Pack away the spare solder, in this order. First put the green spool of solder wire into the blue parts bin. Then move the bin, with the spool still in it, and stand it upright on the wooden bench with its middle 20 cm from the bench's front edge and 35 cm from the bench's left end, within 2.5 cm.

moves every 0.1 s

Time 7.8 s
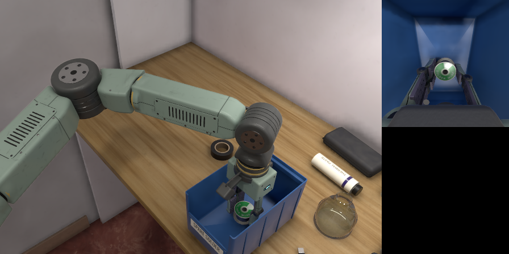C542 R531672370500600500565500424041e446611401

R499515500
R499507500
R500502500
hold
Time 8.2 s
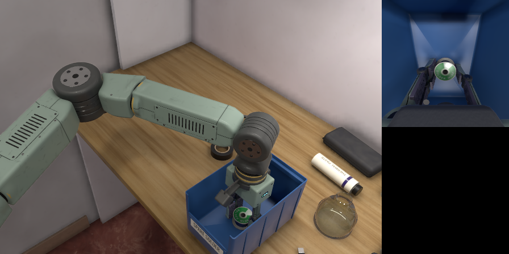C542 R530675370500600500565500424041e446613402

hold
R500500500500500500516
hold
hold
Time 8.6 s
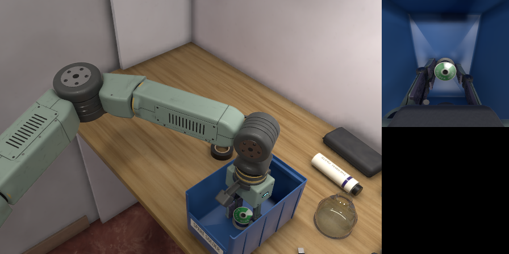C542 R530676370500600500565500424047e446613402

R500498500
R500491500
R500481500
R500468500
